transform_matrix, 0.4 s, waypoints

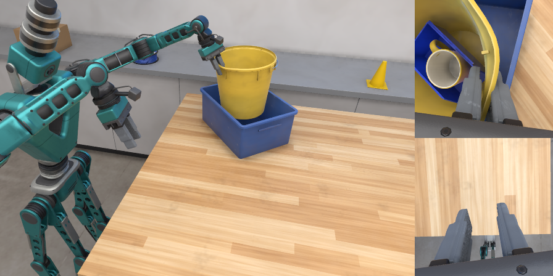R 472 -171 352, 38 5 -93, 13 -99 0, 33. L 620 412 332, 47 -3 -88, -69 -63 -35, 13. Camera 829 -829 871, -17 80 -58, 98 22 1
right matrix: 0.918 0.130 0.376 0.472 0.122 -0.991 0.046 -0.171 0.378 0.004 -0.926 0.352; gripper: 0.033
left matrix: 0.551 -0.689 0.470 0.620 -0.772 -0.635 -0.025 0.412 0.316 -0.349 -0.882 0.332; gripper: 0.013

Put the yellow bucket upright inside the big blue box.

right matrix: 0.917 0.130 0.377 0.471 0.122 -0.992 0.046 -0.172 0.379 0.004 -0.925 0.352
left matrix: 0.544 -0.681 0.490 0.620 -0.781 -0.625 -0.001 0.412 0.307 -0.382 -0.872 0.269; gripper: 0.000
